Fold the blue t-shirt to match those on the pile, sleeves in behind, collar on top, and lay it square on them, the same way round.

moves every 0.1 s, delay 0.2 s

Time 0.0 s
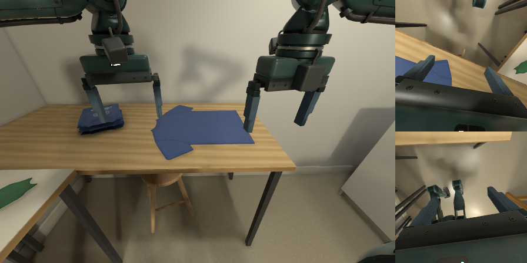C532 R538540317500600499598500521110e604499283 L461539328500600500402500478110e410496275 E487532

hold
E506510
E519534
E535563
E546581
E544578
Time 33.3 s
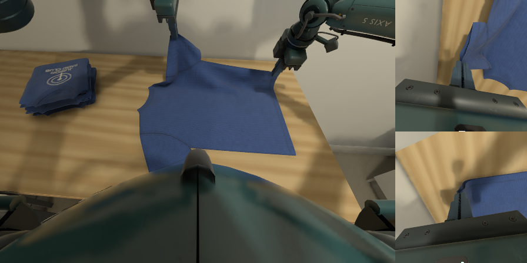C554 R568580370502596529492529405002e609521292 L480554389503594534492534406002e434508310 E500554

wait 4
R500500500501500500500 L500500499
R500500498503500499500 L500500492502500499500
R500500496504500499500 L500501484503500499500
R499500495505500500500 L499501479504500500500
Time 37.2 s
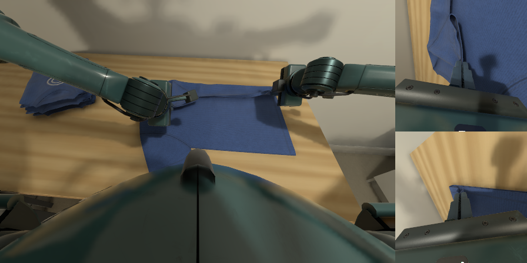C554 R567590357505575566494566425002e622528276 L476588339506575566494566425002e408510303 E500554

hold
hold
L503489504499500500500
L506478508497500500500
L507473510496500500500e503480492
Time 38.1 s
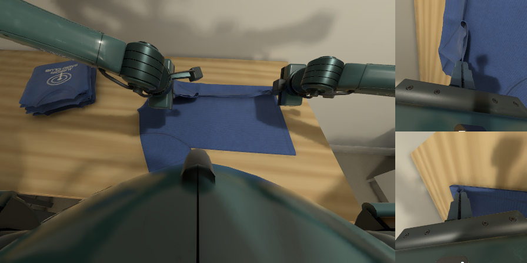C554 R567589357505575566494566425002e622528276 L479577344505579561493561421002e408503301 E500554

L507481516496500500500
L506483517496500500500
L506483519496500500500
L506483521495500500500
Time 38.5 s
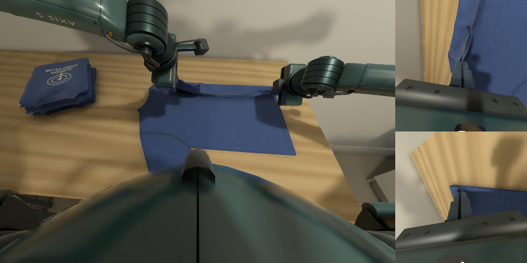C554 R567589357505575566494566425002e622528276 L482568350505583556493556418002e410499300 E500554

L506485522495500500500
L506487524495500501500
L506488525495500501500
L506488526495500501500
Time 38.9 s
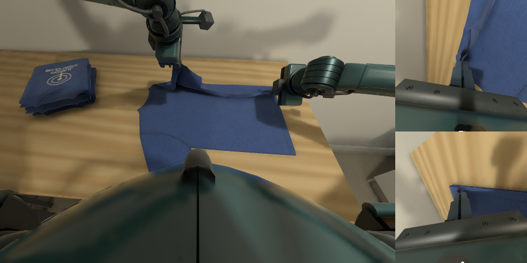C554 R567589357505575566494566425002e622528276 L484561359505586550493550414002e414499301 E500554

L505490525496500500500
L503494516497500500500
hold
L501499501
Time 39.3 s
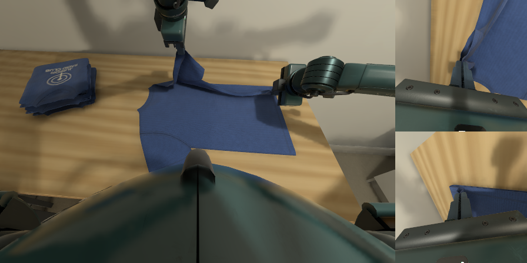C554 R567589357505575566494566425002e622528276 L487557369504590544493544410002e421501305 E500554

L500500500
hold
hold
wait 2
L500496507499500500500
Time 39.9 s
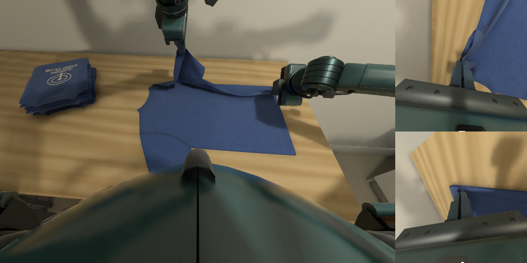C554 R567589357505575566494566425002e622528276 L487557370504590543493544410002e422501305 E500554

L499492513
L499491516498500500500
L499491516
L499491516498500500500
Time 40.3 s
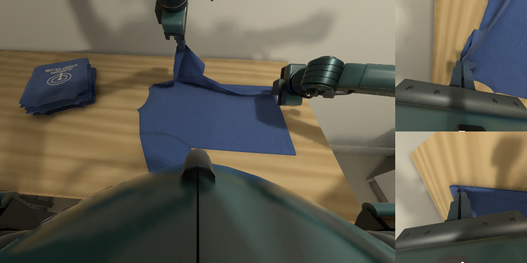C554 R567589357505575566494566425002e622528276 L486554373504591542493542410002e423502306 E500554

L499491516
L499491516499500500500
L499492515499500500500
L499495510
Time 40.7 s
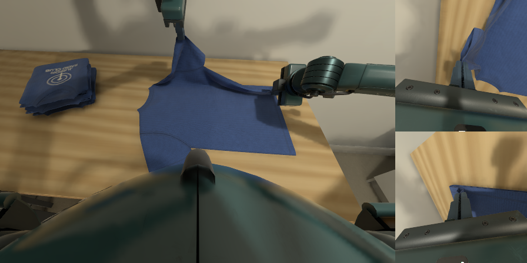C554 R567589357505575566494566425002e622528276 L486551380504592540493540409002e428503307 E500554

hold
hold
hold
hold
hold
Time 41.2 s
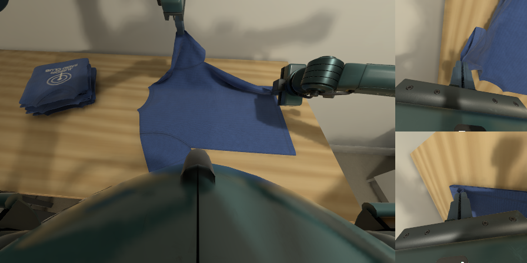C554 R567589357505575566494566425002e622528276 L486549383504592539493540408002e431504308 E500554

hold
L501502492500506500500e492496497
L502504483501513500500
L502506477502516500500
L502508476502516499500
L502509475502516499500
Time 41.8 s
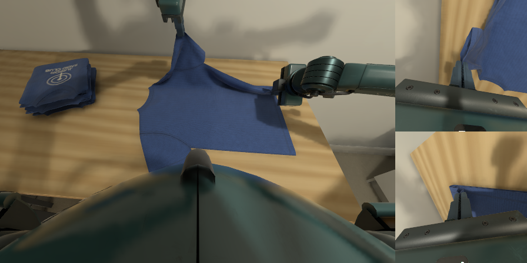C554 R567589357505575566494566425002e622528276 L486550379508591540482541410002e425503307 E500554

L501510475502516499500
L501511473502511499500
L501512472503505498500
R500499499 L501513471504503498500
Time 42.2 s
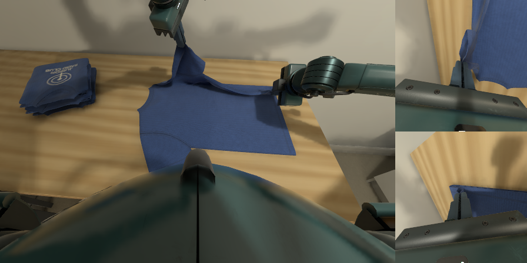C554 R567589357505575566494566425002e622528276 L487554370517590540465544417002e416504304 E500554

L500516471504503498500
L499517472504502498500
L499517474504502498500e487499492
L499518475504500498500
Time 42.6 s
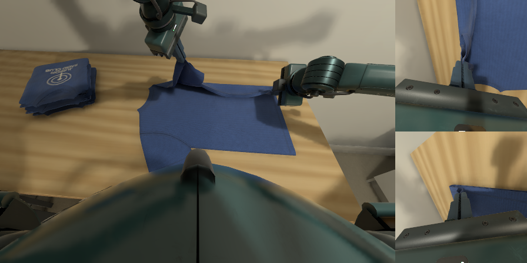C554 R567589356505575566494566425002e622528276 L487559358522587544461549422002e408504301 E500554

R500501499 L498520476503497498500
L497521479503495498500
L497522480504495499500
R500500499 L497522483504495499500
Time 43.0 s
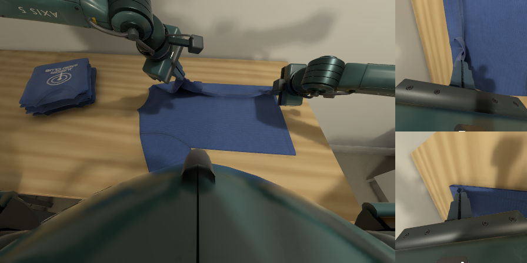C554 R567589356505575566494566425002e622528276 L486567347524584549463555425002e403505299 E500554

R500500498 L497521485504495499500
L497520488504494498500
R500501498 L497519490503492499500
R500501498 L497518493503491499500
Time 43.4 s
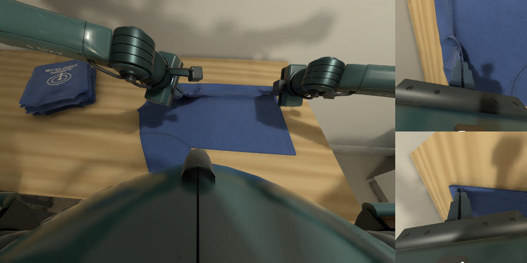C554 R567589356505575566494566425002e622528276 L485576340522580555470560426002e403508300 E500554

R500501498 L496517494503491499500
R499501498 L495515495503491499500
R499501498 L495513495503491499500
R500501497 L495510496502491500500
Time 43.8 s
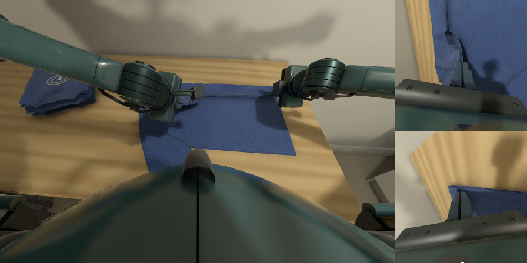C554 R567589355505575566494566425002e623528275 L484583337517577561480564426002e405513303 E500554

L493507497501492500500e507502504
R500501497 L492505498500493500500
L492503499500494500500
R500501498 L495502500
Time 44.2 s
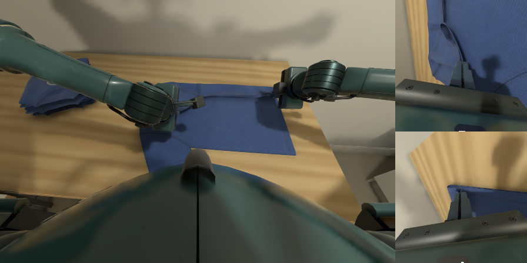C554 R567590354505575566494566425002e623529275 L481588335509575565491566426002e408516306 E500554

hold
hold
hold
L500500500500499500500
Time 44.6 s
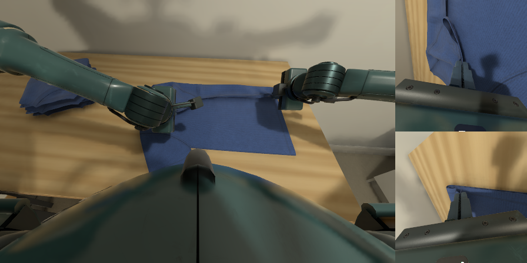C554 R567590353505575566494566425002e623529274 L479589335506575566494566425002e408516306 E500554

R500499500500500500510 L500500500500499500510
R500499500500500500506 L500500500500500500506
hold
hold
R500500500500500500508 L500500500500500500508
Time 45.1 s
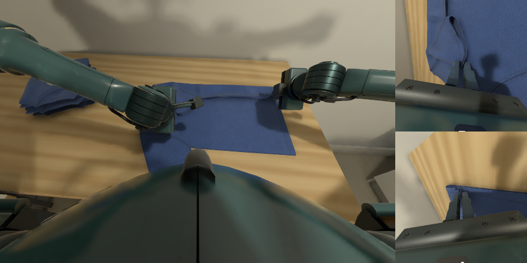C554 R567590353505575566494566425007e623529274 L479589335506575566494566425007e408517306 E500554

hold
R500499500500500500509 L500499500500500500516
R500498500
R500497500500500500503 L500499499500500500518
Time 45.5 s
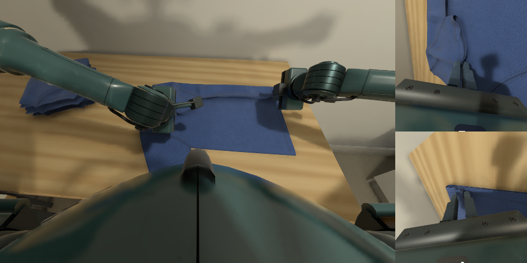C554 R567590353505575566494566425022e623529274 L479589335506575566494566425007e408517306 E500554

R500497498499500500500 L500498497499500500500
R500496495498500500500 L499496494498500500510
R499493490497500500500e503494495 L499493491497500501500
R499491486497500500505e502493494 L499491487497500501500
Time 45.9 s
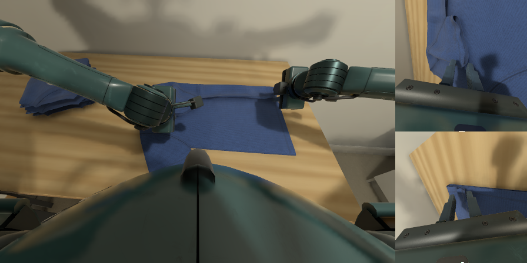C554 R567589353505576565494565424025e623529274 L479588334506576565494565424028e408516306 E500554

R499490484497500500500 L499489484497500500500
R499491484 L498490483
R499493489 L499493489499500500500
R500498496499500500500 L500498496499500500503
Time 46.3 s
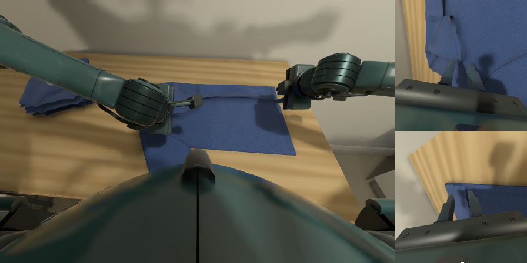C554 R567585347505578562494562422030e624526272 L479584328505578562494562422028e407513304 E500554

hold
hold
hold
hold
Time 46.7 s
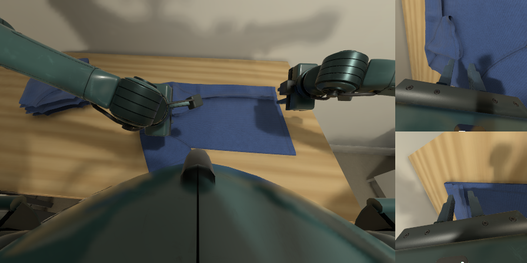C554 R567584345505579561494561421030e625526270 L479583326506579561494561421031e407512304 E500554

L500499500
R500496500e500495500 L500495500e502493500
R500488500e500487500 L500488500e502486500
R500479500e500480500 L500480500e501480500
R499474500e500476499 L500474500e500476499
R500473500e500476499 L500473500e499475499
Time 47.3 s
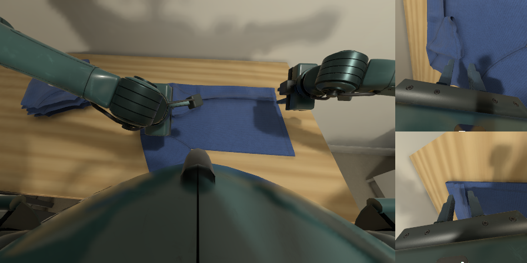C554 R567584345505579561494561421030e625526270 L479583326505579561494561421031e407511304 E500554

R500475500e500477499 L500475500e500476499
R500477500e500478499 L499477500e500478500
R500478500e500478500 L500478500e501478501
R500478500e500477500 L500478500e501478501
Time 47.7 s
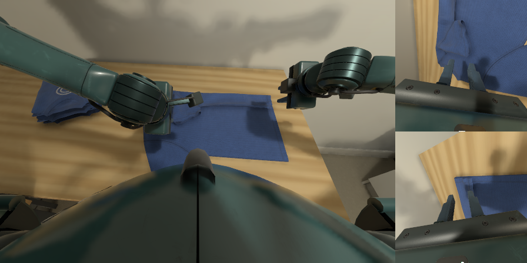C554 R567582345505579561494561421030e625526270 L479581326505579561494561421031e406511303 E500554

R500479500e500476500 L500479500e502478501
R500483500e500478501 L500483500e502480502
R500490500e501487500 L500490500
R500497500e499495501
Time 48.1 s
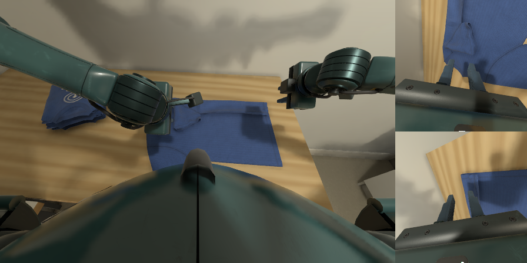C554 R567583345505579561494561421030e625526270 L478582326505579561494561421031e406511303 E500554

hold
hold
hold
R500500498 L500501498
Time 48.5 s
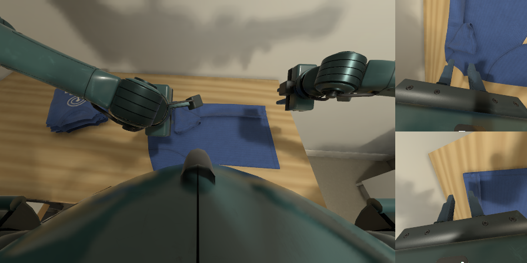C554 R567584345505579561494561421030e625526270 L478583326505579561494561421031e407512304 E500554

R499504488496500501500 L498504490496499501500
R499509476491500502503 L495508480492499502503
R499511471489500501500 L494511475489500501500
R499512471489500501503 L495512475489500501504
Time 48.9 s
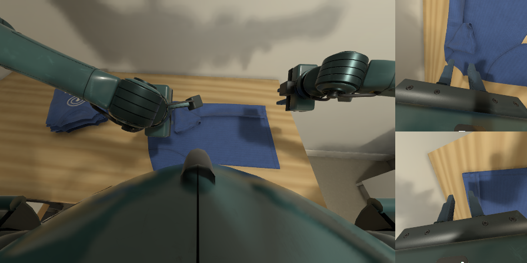C554 R566585343505580560494560420030e625526269 L478583325505580560494560420031e407512304 E500554

R498513472489500501500 L495512476489500501500
R498514472489500501500 L496513476489500501500
R499514473489500501500 L496514476489500501500e498503501
R498514474489500501503 L496514477489500501503
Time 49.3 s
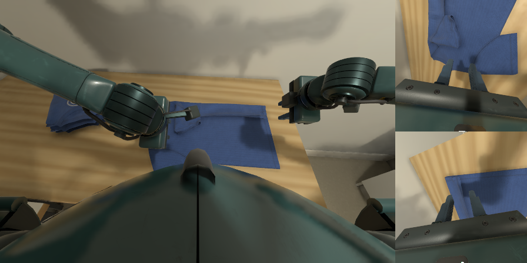C554 R566590330503589545493545411035e627528266 L476589313503589545493545411035e405514304 E500554

R499515475489501500500 L496514477489500501500
R499515476489500500500 L495515478489500501500
R498515478490500501500e500500500 L496516479490500500500
R498516478490500501500e501500500 L496516480490500500500
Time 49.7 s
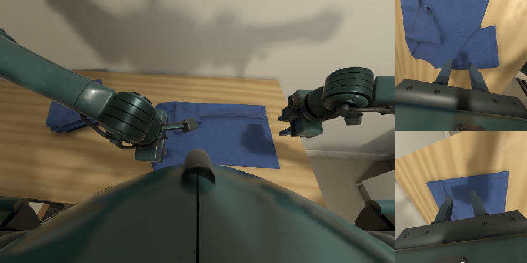C554 R565595320502595532492532406038e627529265 L474594305502595532492532406038e405516304 E500554

R498517479491500501500e500502501 L497517480490500501500
R498518480491500501500 L497517481491500501500
R499519480490500501500 L497519480491500501500
R499519481490500500500 L497519481491500500500
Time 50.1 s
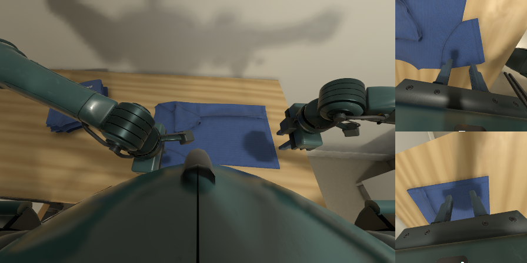C554 R564602311501598519492519402038e627529265 L472601297501598518492518402038e404521305 E500554

R499519482491500500500 L497519482491500500500
R498518484491500501500 L497518484491500501500
R499512490 L498512490494500501500
R500504496498500500500
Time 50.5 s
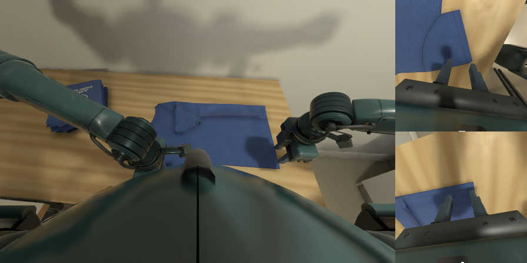C554 R564610303500600505492505400038e627532267 L471609289500600506492506400038e404527306 E500554

R500500499
L500500500
R500501501 L500501500
R501505500 L498506500
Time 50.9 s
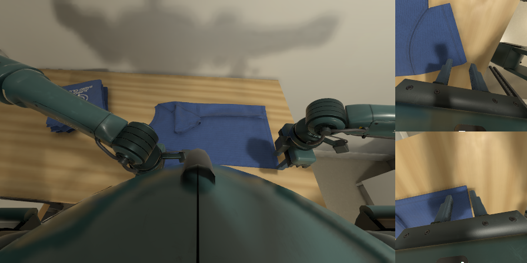C554 R563613300500600500492500400038e626532268 L471612286499600500492500400038e404530306 E500554

R501510499 L497510500
R500512498 L497512500
R500510499 L498511500
R500509500 L499509500e502504501
